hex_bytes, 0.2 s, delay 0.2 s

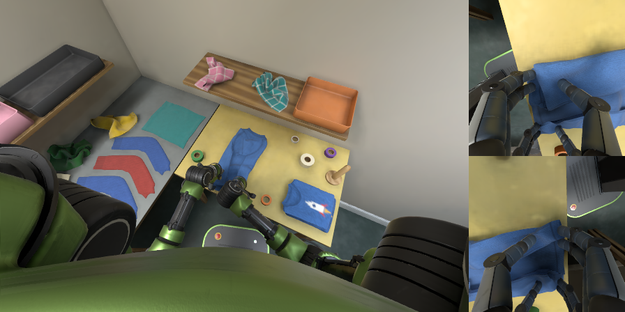R 17 854 232, 1 100 0, -46 0 -89, 33, tips 0 -26 146, 12 24 147, -12 25 147. L -93 855 296, 0 100 0, 59 0 81, 34, tips 0 26 146, 12 -25 147, -12 -25 147. Base. Camera 876, 0 89 46, 100 0 0

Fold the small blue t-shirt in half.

803806818800800800BD28008008008008008008008008007FE7F8819800800800BCF800800800800800800800800800800800800
